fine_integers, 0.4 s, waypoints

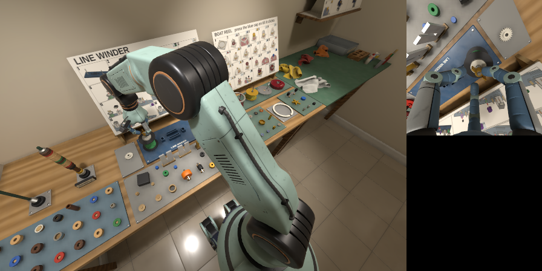R 536 185 151, 0 0 -100, 95 32 0, 33, tips 0 -25 146, 21 12 147, -20 13 147. Base. Camera 37 171 669, 50 -32 -80, -53 -85 0
53624,18501,15072,18246,25555,30,3277,0,-2507,14620,2108,1221,14664,-2013,1255,14667,0,0,0

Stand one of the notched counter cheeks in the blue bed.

43760,15683,14005,21333,23106,73,3276,0,-2466,14623,2124,1239,14641,-2078,1207,14672,-1,-1,0
